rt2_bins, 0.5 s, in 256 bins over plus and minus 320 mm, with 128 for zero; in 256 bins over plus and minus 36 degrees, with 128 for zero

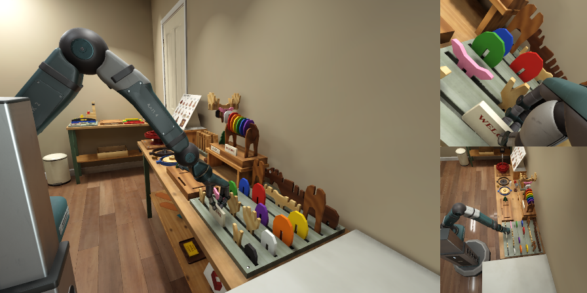R 53 -553 852, -6 0 -100, 5 -100 0, 4, tips 15 35 124, 24 54 125, 7 54 126. Base. Camera -554 -260 1254, 87 -42 -26, -43 -90 3

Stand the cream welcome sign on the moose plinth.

0 147 151 146 127 128 148 255 128 128 128 128 128 128 128 128 128 128 128 128
